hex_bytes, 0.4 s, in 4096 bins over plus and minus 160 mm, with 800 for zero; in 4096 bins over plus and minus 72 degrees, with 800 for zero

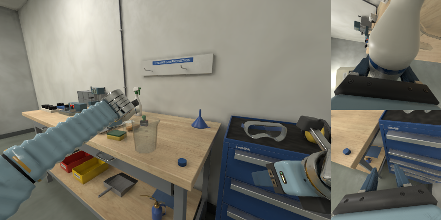R 249 224 255, 6 67 74, 100 -2 -6, 46. L -247 151 526, -49 39 78, 29 92 -28, 72. Camera 1209, 0 21 98, 100 0 0

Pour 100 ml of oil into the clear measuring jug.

8017FE80180080080081B7F97797C68587A58F0557
